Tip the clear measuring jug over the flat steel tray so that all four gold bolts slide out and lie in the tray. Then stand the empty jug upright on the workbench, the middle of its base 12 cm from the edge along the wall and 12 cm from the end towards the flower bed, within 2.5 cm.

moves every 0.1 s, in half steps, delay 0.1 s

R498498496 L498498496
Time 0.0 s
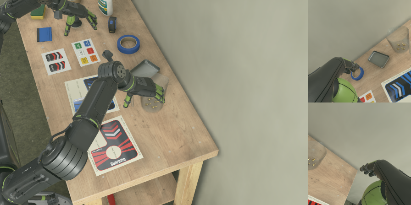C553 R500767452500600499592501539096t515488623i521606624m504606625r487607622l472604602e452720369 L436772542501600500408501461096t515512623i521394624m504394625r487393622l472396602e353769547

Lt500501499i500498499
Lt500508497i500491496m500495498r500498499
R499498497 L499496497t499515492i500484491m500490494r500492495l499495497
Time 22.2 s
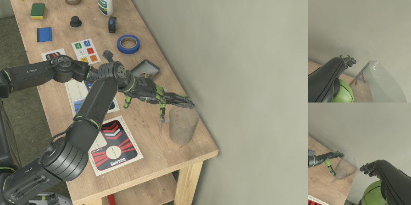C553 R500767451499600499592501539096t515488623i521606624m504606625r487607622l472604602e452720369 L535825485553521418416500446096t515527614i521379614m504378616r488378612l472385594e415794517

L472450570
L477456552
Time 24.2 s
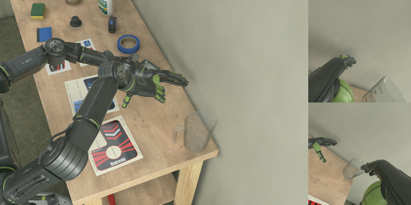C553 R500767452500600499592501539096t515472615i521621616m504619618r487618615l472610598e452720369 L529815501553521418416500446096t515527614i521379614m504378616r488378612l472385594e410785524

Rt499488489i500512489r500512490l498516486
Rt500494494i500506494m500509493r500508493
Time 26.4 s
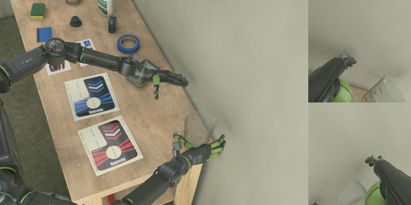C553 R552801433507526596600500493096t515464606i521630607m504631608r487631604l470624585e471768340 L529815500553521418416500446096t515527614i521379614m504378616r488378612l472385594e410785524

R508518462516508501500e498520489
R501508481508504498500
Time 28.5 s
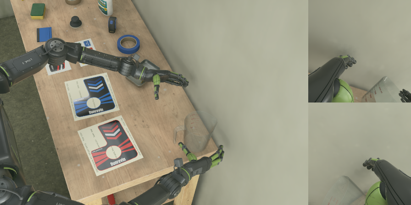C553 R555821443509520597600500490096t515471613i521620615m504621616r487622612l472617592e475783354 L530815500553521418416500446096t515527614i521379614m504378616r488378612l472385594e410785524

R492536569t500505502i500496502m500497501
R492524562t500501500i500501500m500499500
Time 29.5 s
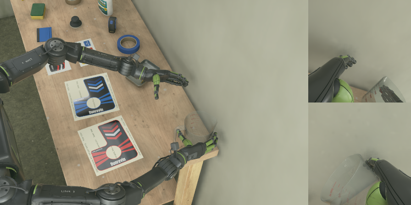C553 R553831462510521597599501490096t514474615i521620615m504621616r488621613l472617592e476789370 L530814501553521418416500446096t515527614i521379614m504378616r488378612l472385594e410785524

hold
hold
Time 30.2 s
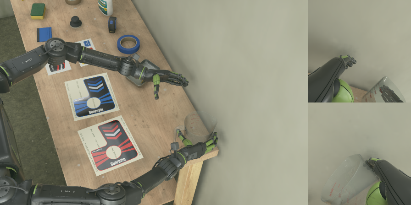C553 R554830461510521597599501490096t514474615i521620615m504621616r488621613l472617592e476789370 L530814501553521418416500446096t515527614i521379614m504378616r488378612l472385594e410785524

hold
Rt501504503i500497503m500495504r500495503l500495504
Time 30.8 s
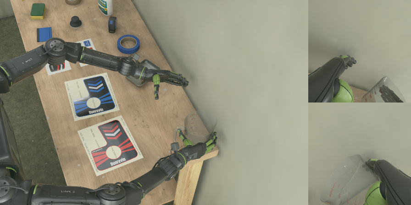C553 R554830461510521597599501490096t515478618i521615618m504614621r488615616l472611597e476789370 L530814501553521418416500446096t515527614i521379614m504378616r488378612l472385594e410785524

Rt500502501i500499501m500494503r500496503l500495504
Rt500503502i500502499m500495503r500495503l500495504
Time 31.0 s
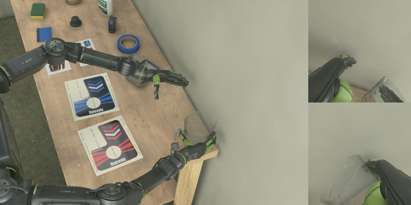C553 R554830461510521597599501490096t515479618i521613620m504611623r488614618l472608599e476789370 L530814501553521418416500446096t515527614i521379614m504378616r488378612l472385594e410785524

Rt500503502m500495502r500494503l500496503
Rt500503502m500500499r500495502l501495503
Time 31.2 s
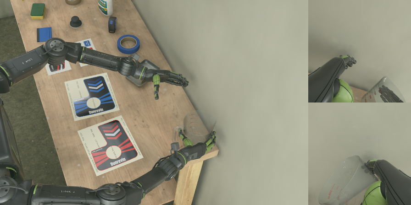C553 R554830461510521597599501490096t515481619i521615619m504608625r488610620l472605602e476789370 L530814500553521418416500446096t515527614i521379614m504378616r488378612l472385594e410785524

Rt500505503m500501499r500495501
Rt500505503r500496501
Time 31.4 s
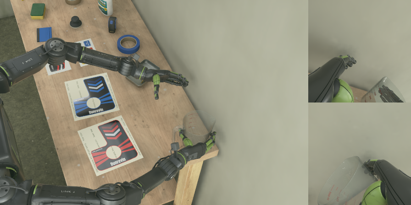C553 R554830461510521597599501490096t515482620i521615619m504608624r488607621l472603603e476789370 L530814501553521418416500446096t515527614i521379614m504378616r488378612l472385594e410785524

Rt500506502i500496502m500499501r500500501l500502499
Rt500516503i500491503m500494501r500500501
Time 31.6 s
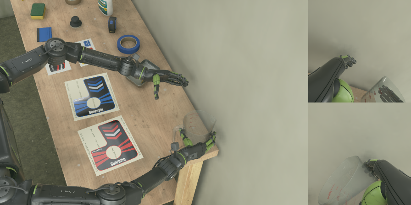C553 R554830461510521597599501490096t515484622i521615619m504610624r488607621l472602603e476789370 L529814501553521418416500446096t515527614i521379614m504378616r488378612l472385594e410785524

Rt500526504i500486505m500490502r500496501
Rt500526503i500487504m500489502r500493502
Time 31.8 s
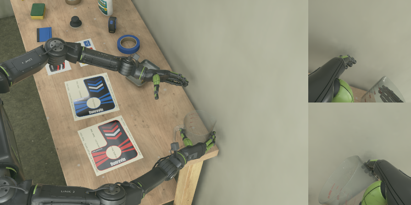C553 R554830461510521597599501490096t515488622i521610621m504609624r488607621l472604602e476789370 L530814501553521418416500446096t515527614i521379614m504378616r488378612l472385594e410785524

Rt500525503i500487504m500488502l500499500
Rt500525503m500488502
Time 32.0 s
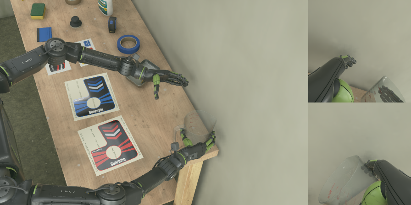C553 R554830461510521597599500490096t515489622i521610621m504609624r488606622l472604603e476789370 L530814501553521418416500446096t515527614i521379614m504378616r488378612l472385594e410785524

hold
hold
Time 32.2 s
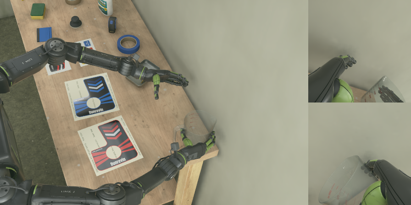C553 R554830461510521597599500490096t515489623i521610621m504609624r487607622l472603603e476789370 L530814501553521418416500446096t515527614i521379614m504378616r488378612l472385594e410785524

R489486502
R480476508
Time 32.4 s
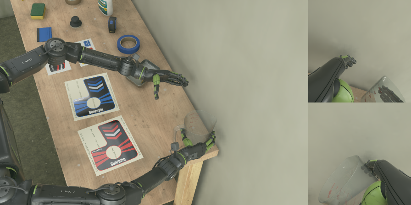C553 R553829462510521597599501490096t516489623i521611621m504609624r487607622l472603602e476788370 L530815501553521418416500446096t515527614i521379614m504378616r488378612l472385594e410785524

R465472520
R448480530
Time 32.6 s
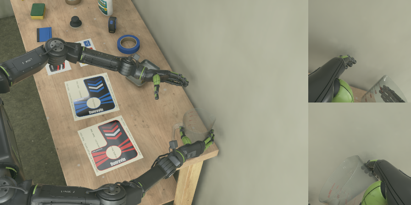C553 R550827463510521597599501489096t516490623i521611621m503610624r487607622l472603602e476785369 L530815500553521418416500446096t515527614i521379614m504378616r488378612l472385594e410785524

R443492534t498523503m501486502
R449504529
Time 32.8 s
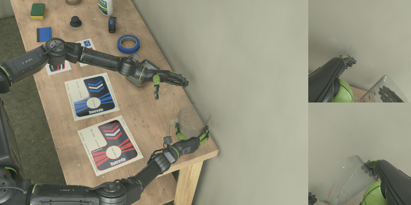C553 R544827467510521597599501489096t516490623i521611620m503610624r487607622l472603602e477781370 L529814500553521418416500446096t515527614i521379614m504378616r488378612l472385594e410785524

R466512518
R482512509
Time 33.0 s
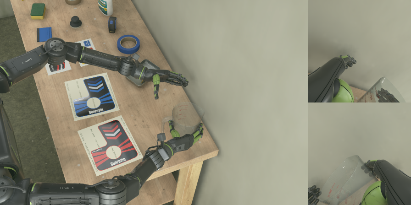C553 R540828469510521597599501489096t516489623i521611621m504610624r487607622l472603602e476781371 L529814501553521418416500446096t515527614i521379614m504378616r488378612l472385594e410785524

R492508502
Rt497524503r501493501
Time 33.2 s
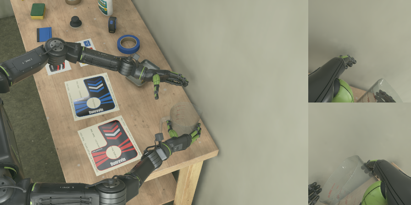C553 R540830470510521597599501490096t515489623i521611621m504610624r487607622l472603602e476782371 L530815501553521418416500446096t515527614i521379614m504378616r488378612l472385594e410785524

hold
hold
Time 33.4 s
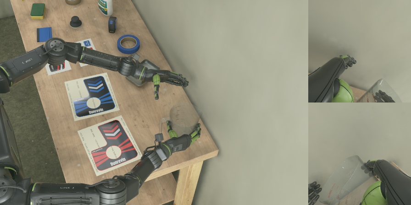C553 R540830470510521597599501490096t514489623i521611621m504610624r487607621l472603602e476782371 L530815500553521418416500446096t515527614i521379614m504378616r488378612l472385594e410785524

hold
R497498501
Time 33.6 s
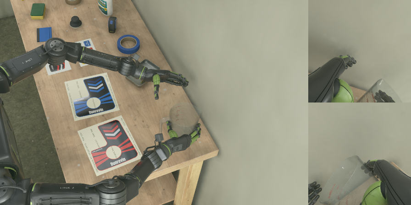C553 R540830470510521597599501490096t514489623i521611621m504610624r487607621l472603602e476782371 L530814501553521418416500446096t515527614i521379614m504378616r488378612l472385594e410785524

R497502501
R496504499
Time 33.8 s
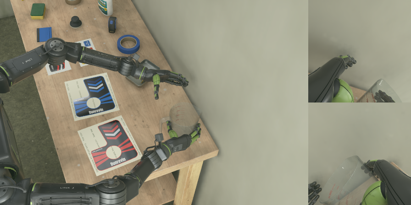C553 R540830470510521597599501490096t514489623i521611621m504610624r488607621l472603602e476783371 L530814501553521418416500446096t515527614i521379614m504378616r488378612l472385594e410785524

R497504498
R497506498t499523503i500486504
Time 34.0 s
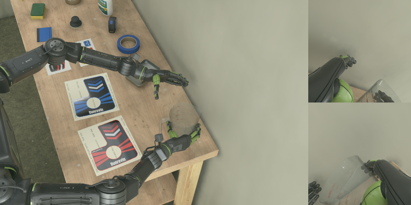C553 R540830470510520597599500490096t515489623i521611621m504610624r488607621l472603602e476783371 L529814501553521418416500446096t515527614i521379614m504378616r488378612l472385594e410785524

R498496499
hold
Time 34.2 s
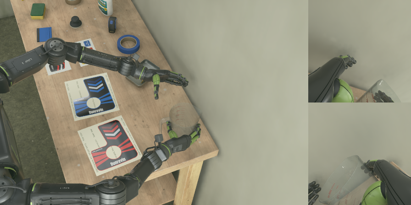C553 R540830470510521597599501490096t515489623i521611621m504610624r488607621l472603602e476783371 L529814501553521418416500446096t515527614i521379614m504378616r488378612l472385594e410785524

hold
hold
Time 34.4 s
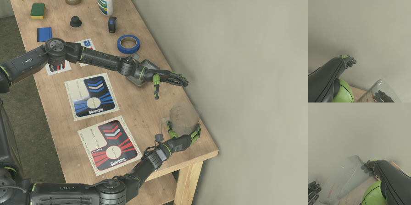C553 R540830470510521597599501490096t515489623i521611621m504610624r488607621l472603602e476783371 L530815501553521418416500446096t515527614i521379614m504378616r488378612l472385594e410785524

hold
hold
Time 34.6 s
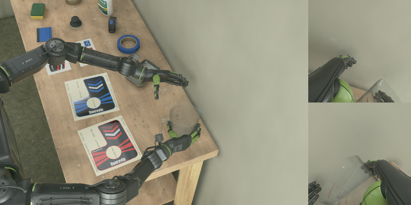C553 R540830470510521597599501490096t515489623i521611621m504610624r488607621l472603602e476783371 L530814501553521418416500446096t515527614i521379614m504378616r488378612l472385594e410785524

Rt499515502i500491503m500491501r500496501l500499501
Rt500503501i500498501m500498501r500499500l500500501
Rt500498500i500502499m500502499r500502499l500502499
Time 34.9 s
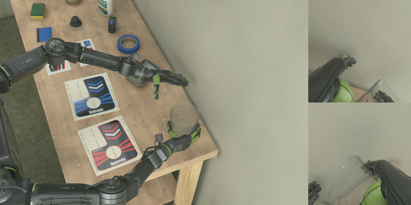C553 R540830470510521597599501490096t515489623i521612621m504610624r488608621l472603603e476783371 L530814501553521418416500446096t515527614i521379614m504378616r488378612l472385594e410785524

Rt500496499i500503498m500503498r500504498l500504497
Rt500495498i500507495m500506495r500505497l500506496
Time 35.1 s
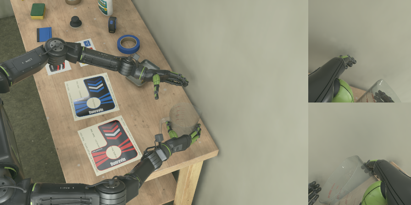C553 R540830470510521597599501490096t515485622i521614619m504612623r488610620l473603603e476783371 L529814501553521418416500446096t515527614i521379614m504378616r488378612l472385594e410785524

Rt501486493i500516487m500511491r500514491l498517487
Rt499485490i500512491m500509493r500511493l499513490
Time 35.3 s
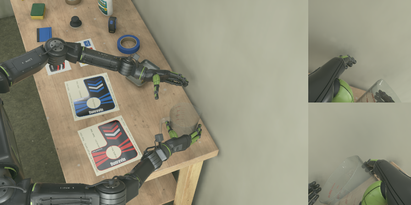C553 R540830470510521597599501490096t515481620i521619615m504616619r488614617l472609599e476783371 L529814501553521418416500446096t515527614i521379614m504378616r488378612l472385594e410785524

Rt500490493i500505497m500505496
Rt499498497i500496504l500502498
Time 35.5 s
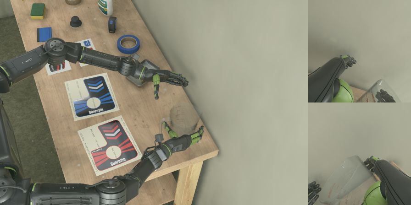C553 R540830470510521597599501490096t515471614i521626610m504622615r488622613l472616593e476783371 L529814501553521418416500446096t515527614i521379614m504378616r488378612l472385594e410785524

Rt500502500i500494505l500502498
hold
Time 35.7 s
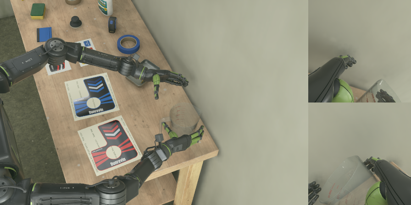C553 R540830470510521597599501490096t515472614i521622614m504622615r487622612l472616593e476783371 L530814501553521418416500446096t515527614i521379614m504378616r488378612l472385594e410785524

hold
R498496496
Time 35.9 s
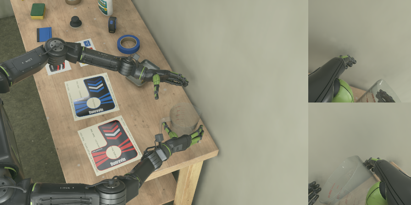C553 R540830470510521597599501490096t514473614i521620615m504622615r487622612l472617592e476783371 L529814501553521418416500446096t515527614i521379614m504378616r488378612l472385594e410785524

R497494486
R501490469
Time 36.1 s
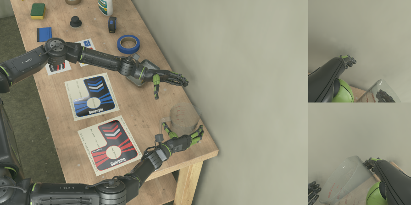C553 R540830469510521597599501490096t513473614i521620615m504622615r487622612l472617592e476782370 L530815501553521418416500446096t515527614i521379614m504378616r488378612l472385594e410785524

R507482447
R508474426
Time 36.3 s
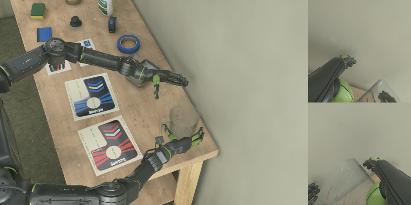C553 R541828462510521597599501489096t513473614i521620615m504622615r487622612l472617592e477781366 L530815501553521418416500446096t515527614i521379614m504378616r488378612l472385594e410785524

R509462415
R510456413
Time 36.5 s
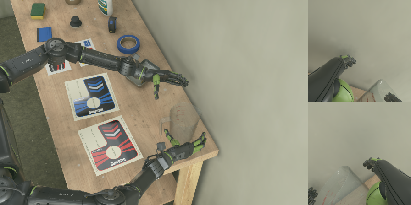C553 R542824452510521597599501489096t513473614i521620615m504622615r487622612l472617592e476779357 L530814500553521418416500446096t515527614i521379614m504378616r488378612l472385594e410785524

R509450422
R506454437
